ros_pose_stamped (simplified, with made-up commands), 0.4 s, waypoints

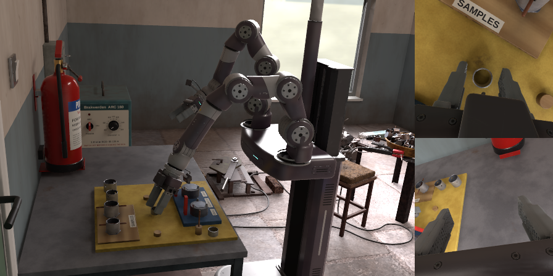R 402 -242 232, 83 20 -52, 13 -98 -17, 94. L 545 173 38, 47 16 -87, 34 -94 0, 48. Base. Camera 740 1513 760, -25 -91 -33, -97 25 5
right_pose: {position: {x: 0.4017, y: -0.2421, z: 0.2323}, orientation: {x: -0.872, y: -0.016, z: -0.477, w: 0.106}}
right_gripper: {position: 0.0940}
left_pose: {position: {x: 0.5450, y: 0.1728, z: 0.0376}, orientation: {x: -0.952, y: -0.166, z: -0.252, w: 0.042}}
left_gripper: {position: 0.0483}
base: {forward: 0.0000, left: 0.0000, turn_left: 0.000}

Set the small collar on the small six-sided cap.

right_pose: {position: {x: 0.4016, y: -0.2423, z: 0.2323}, orientation: {x: -0.872, y: -0.016, z: -0.477, w: 0.105}}
left_pose: {position: {x: 0.5463, y: 0.1734, z: 0.0352}, orientation: {x: -0.952, y: -0.166, z: -0.252, w: 0.042}}
base: {forward: -0.0001, left: -0.0002, turn_left: 0.000}
